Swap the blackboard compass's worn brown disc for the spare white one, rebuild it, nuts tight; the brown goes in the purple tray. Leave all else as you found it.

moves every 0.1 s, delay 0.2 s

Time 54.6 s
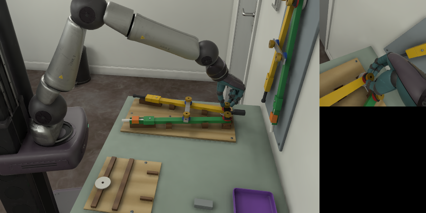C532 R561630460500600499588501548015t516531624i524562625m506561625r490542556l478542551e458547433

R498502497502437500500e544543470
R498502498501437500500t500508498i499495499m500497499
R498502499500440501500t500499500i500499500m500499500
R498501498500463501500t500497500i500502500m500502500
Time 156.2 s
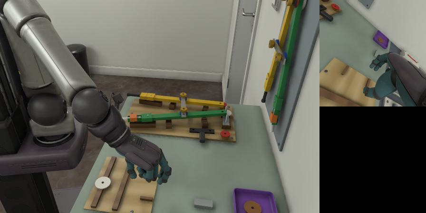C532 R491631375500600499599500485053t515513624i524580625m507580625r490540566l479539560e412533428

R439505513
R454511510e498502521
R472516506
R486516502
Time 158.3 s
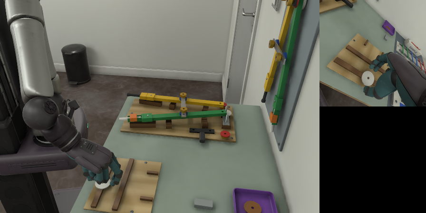C532 R463640380500600500599500485044t515517625i524576625m507576625r490540566l479539560e410533443

Rt500504500i500496500m500495500
Rt500504500i500496500m500495500
Rt500499500i500498500m499500500
Rt500505499m500499499l500500499
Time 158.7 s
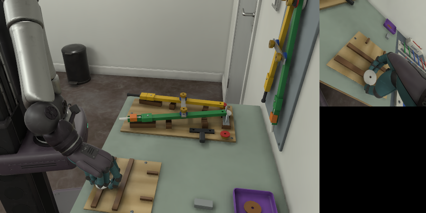C532 R463642380500600500599500485037t515520625i524572625m507571625r490540566l479539560e410533442

Rt501510498i499498499m500497498r500500498l500500497
Rt501513497i499496499m500495498r500500497l501500497
R500497500t501511498i499495499
R500492500i499494499m500494499r500500497l501501498
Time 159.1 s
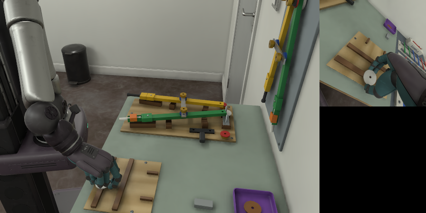C532 R463642380500600500599500485035t515521624i524571625m506571625r490540565l478539559e410533442

R500486500r500500497l501500498
R500483500l500500498
R500484500t500511498r500500497l500500498
hold
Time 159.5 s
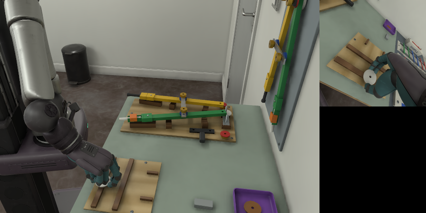C532 R463640380500600500599500485034t515522624i524571625m506570625r490540562l479540556e410533444

Rr500501497l500501498
hold
hold
R499492500r499501498l500501498
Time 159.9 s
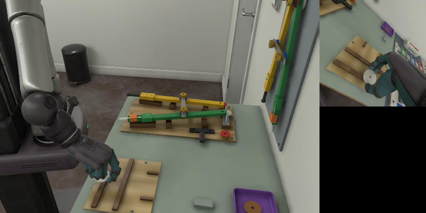C532 R463636380500600500599500485034t515522624i524571625m506570625r490541558l479540553e410533448

R500483500
R501471500
R505465503r500502499
R517469511
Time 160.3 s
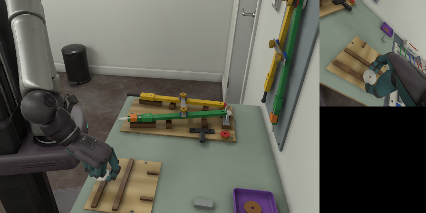C532 R463634380500600500599500485034t515522624i524571625m506570625r490541556l478541551e410534449

R531479520500499500500
R545489530501497500500e496503512
R555495535e496502505
R560499539500497499500e497500497
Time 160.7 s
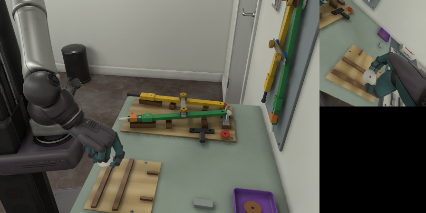C532 R470623385499600500599501486034t515522624i524571625m506570625r490543556l478542551e408535458

R562500541500497499500e497497489
R562500541500496499500e500495481
R562500541
R562500541500497499500
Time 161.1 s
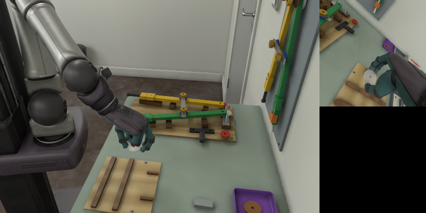C532 R487622397499600500599501489034t515522624i524571625m506570625r490543556l478542551e407535457

R562500541500497499500
R561499540501496499500
R560498539
R560498539501497498500
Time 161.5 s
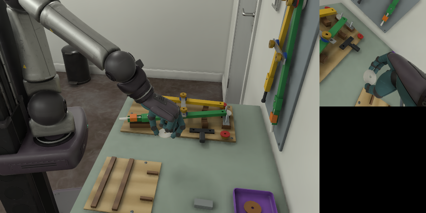C532 R508623411499600500600501493034t515522624i524571625m506570625r490543556l478542551e409533445

R561499540500497498500
R562500540500497499500
R562500540499497499500
R561500540499497500500
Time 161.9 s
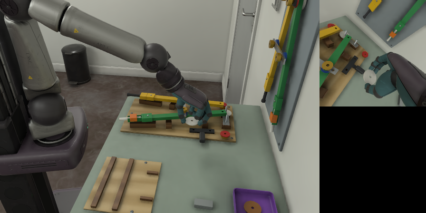C532 R529622425500600501600500497034t515522624i524571625m506570625r490543556l478542551e420535422

R558500539
R547506533500498499500
R534514524
R518520513500499499500
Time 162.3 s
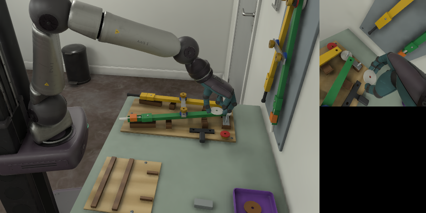C532 R550622439499600500600501501034t515522624i524571625m506570625r490543556l478542551e441541417

R508522505
R501516501
R499508501
hold
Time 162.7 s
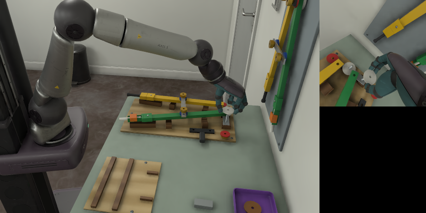C532 R559629446500600500600500502034t515522624i524571625m506570625r490543556l478542551e452546419

hold
R499500499
hold
R499500499
R499503500
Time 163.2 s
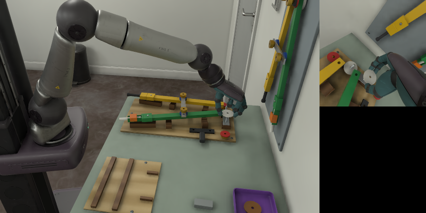C532 R559631446500600500600500502034t515522624i524571625m506570625r490543556l478542551e452546419

R499507500
R499514500e506504497
R499518500
R499520500
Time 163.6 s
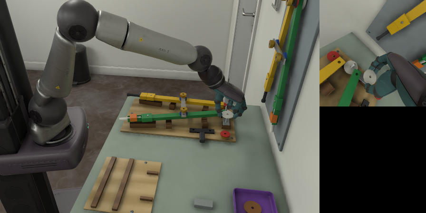C532 R559632446500600500600500502034t515522624i524571625m506570625r490543556l478542551e453546419

R499517500
hold
hold
hold
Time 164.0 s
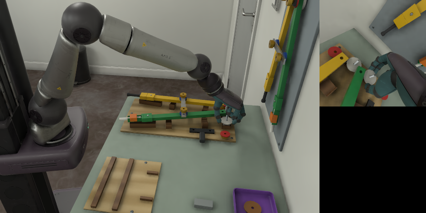C532 R559639446500600500600500502034t515522624i524571625m506570625r490543556l478542551e455547418

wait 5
Rt500506499i500497499m500497499
Rt500501500i500499500m500499500
Rt500498500i500502500m500502500
Rt500497500i500504500m500504500
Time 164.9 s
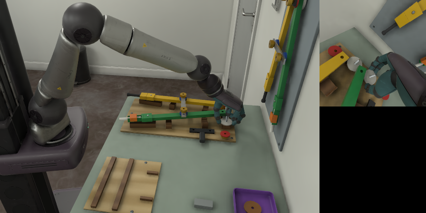C532 R559639446500600500600500502034t515521624i524571625m506570625r490543556l478542551e456547419

Rt500496500i500505500m500505500
Rm500505500
Rr500499502l500499501
Ri500501500m500502500r500498506l501498505
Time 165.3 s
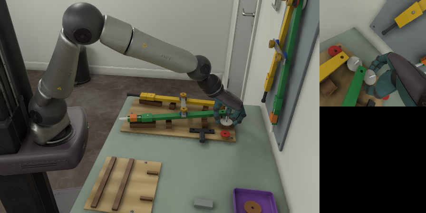C532 R559639446500600500600500502044t515517624i524576625m506575625r490543556l478542551e456547419

R499496500t500497500i500504500m500504500r500498504l500498504
R498488500r500498507
R499478500r500499505l501498503
R499467499l501499503
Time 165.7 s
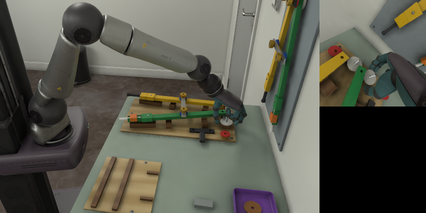C532 R559639446500600500600500502048t515515624i524579625m506579625r490541560l478539555e456547419

R499461500500504500500t500506500i500495500m500495500r500500502l501500504
R496461502500513500500t500506500
R493468505500524500500i500495500m500495500r500500501
R491480507500534500500t500504500i500495500m500495500
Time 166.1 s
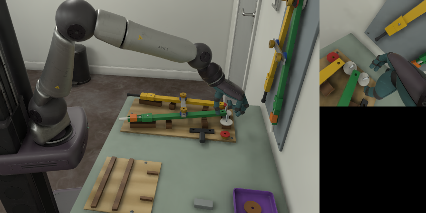C532 R558627446500600500600500497044t515518624i524577625m506577625r490540566l479539559e451544420

R490489508500540500500t500501500i500499500m500499500e500496534
R490495508500543500500t500506499i500497500m500497499r500500498l500500499e507501530
R489498507499545499500t500501500i499500500m500499500r499500500l500501500e513505527
R489499507499545500500t500504500i500497500m500497500r500500499l500500499e518508526
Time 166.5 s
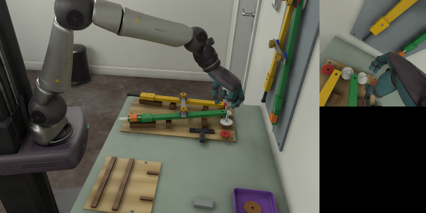C532 R555621449500600501589501455037t515521624i524573625m506573625r490540566l479539559e449542432

R489500508499545500500t500499500i500499500m500500501r500500501l500500501
R489500508500544500500t500499500
R489505508500544500500
R489513507500542500500
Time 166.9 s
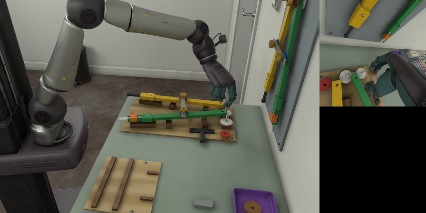C532 R552621451500600500554500416033t515523624i524571625m506572626r490540566l479539559e455545440

R491521506500536501500m500500499
R494525504500523501500
R497523502
hold
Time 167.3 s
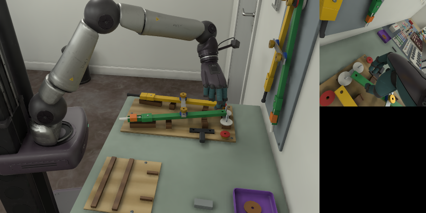C532 R549627454500600500514500401034t515522624i524571625m506572625r490540566l479539560e463551447

R499506499
hold
R499500499
hold
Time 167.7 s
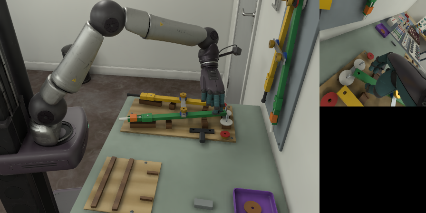C532 R548631454500600500511500401034t515522624i524571625m506572625r490540566l479539560e465552448

hold
R499504500496500499500
R499509501492500499500t500503500i500497500m500497500
R499514501491500499500t500504500i500496500m500496500
R499514500i500496500
R499511499t500504500i500496500m500496500
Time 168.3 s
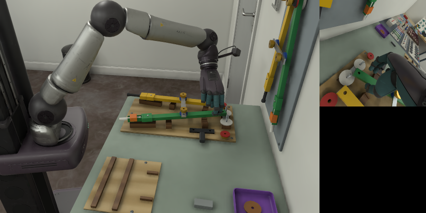C532 R548633454501600495511495401031t515524624i524570625m506570625r490540566l479539560e466554450

Rt500503500i500496500m500496500
Rt500503500i500496500m500496500
Rt500501500i500496500m500496500
Rt500498500i500495500m500496500
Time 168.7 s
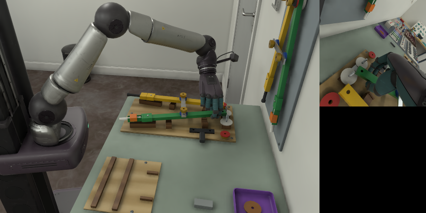C532 R548636454501600491511491401023t515527624i524565625m506566625r490540566l479539560e467555451

Ri500501500m500496500
Rt500503500i500499500m500499500
Rt501514497i499495498m500496498r500500498l500500498
Rt502523493i498489496m499492496r500500497l501500497
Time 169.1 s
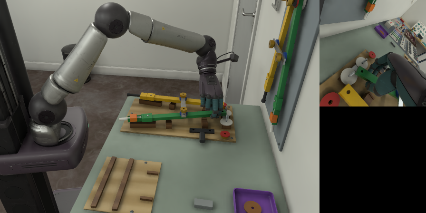C532 R548636454501600491511491401021t515526624i524562626m506562625r490540566l479539560e467555451

Rt502525491i498488495m499489494
Ri498488496m499489495r500500497l501501497
Ri498487496m500488495r500500497
Rl500500498
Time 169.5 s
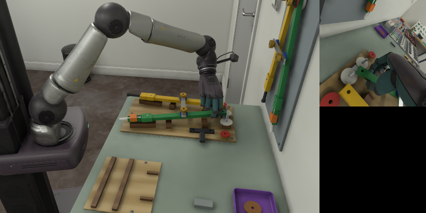C532 R548636454501600491511491401017t515530624i523561625m506561624r490540563l479539557e467555451

Rr500500497l500500498
R499498499501500499500
R499495498505500498500r500501497l500501498e497495490
R499492497509500497500
R498488496511500495500
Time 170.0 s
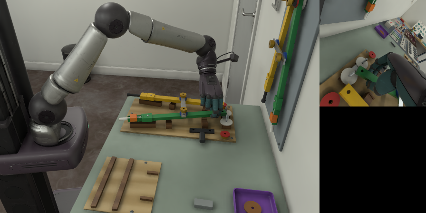C532 R548636454501600492511492401016t515530624i523561625m507561625r490540559l479540554e466554450

R498486496509500494500t503525491i499488496r500501498l500501498
R498485494506501494500
R500487490503503495500
R502491484502506497500i498489496m499490496r499502499
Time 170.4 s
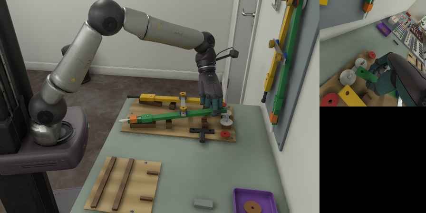C532 R548633454506600502511501401016t515529624i523560625m507560624r490541557l478541552e463551446

R504494480501508499500
R504497481501508500500
R503499486501506500500
R500499492
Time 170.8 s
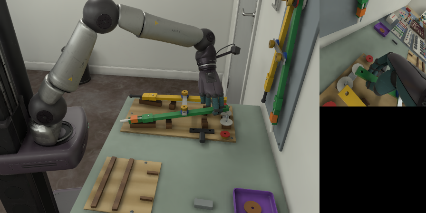C532 R550630448511599504504503400016t515529624i524560625m507560624r490543556l478541551e462550444

hold
hold
hold
R500500499
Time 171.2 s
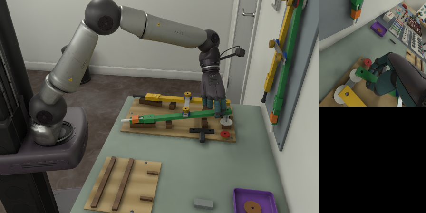C532 R550630446511599504500504400016t515529624i524560625m507560624r490543556l478541551e462550444

R500501498500500501500
R500502498
R500503499501500502500
R499504499
R499504499501500502500
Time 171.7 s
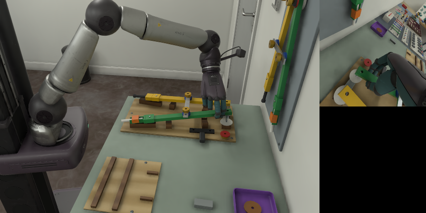C532 R550630445510599503500503400016t515529624i524560625m507560624r490543556l478541551e463550444

R499504499
R500503499500500502500
R500502499
hold
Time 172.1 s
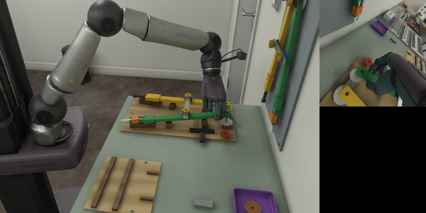C532 R550632445508600504500504400016t515529624i524560625m507560624r490543556l478541551e464551444

hold
hold
R499502500500500501500
R499505500498500502500
R500508501493500503500
